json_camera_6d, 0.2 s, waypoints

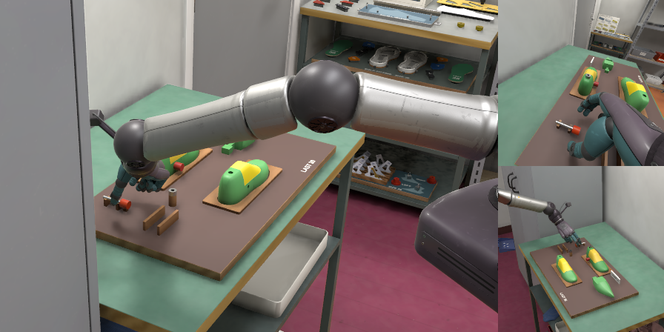R -239 49 1410, -44 68 58, 44 -40 80, 58, tips 15 10 124, 23 83 125, 6 84 125, -10 40 66, -22 40 59. Camera 784, 6 -88 -47
{"arm": {"position": [-0.239, 0.049, 1.410], "rotation": [-0.780, -0.613, 0.122, 0.440, -0.400, 0.804], "gripper": 0.058, "thumb": [0.015, 0.010, 0.124], "index": [0.023, 0.083, 0.125], "middle": [0.006, 0.084, 0.125], "ring": [-0.010, 0.040, 0.066], "little": [-0.022, 0.040, 0.059]}}

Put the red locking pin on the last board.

{"arm": {"position": [-0.239, 0.049, 1.410], "rotation": [-0.781, -0.613, 0.122, 0.439, -0.400, 0.805], "gripper": 0.059, "thumb": [0.015, 0.005, 0.125], "index": [0.021, 0.090, 0.126], "middle": [0.005, 0.071, 0.119], "ring": [-0.010, 0.040, 0.066], "little": [-0.022, 0.040, 0.059]}}
